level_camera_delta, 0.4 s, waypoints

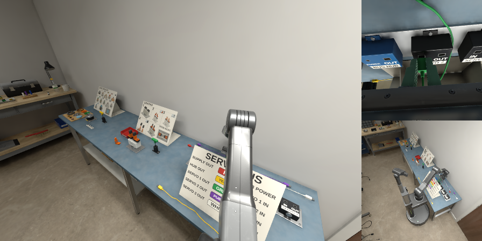R 287 686 599, -37 78 -50, 81 0 -59, 15. Base. Camera 755, 0 50 87, 100 0 0

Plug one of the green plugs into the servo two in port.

R500512500500500500485 B500500500
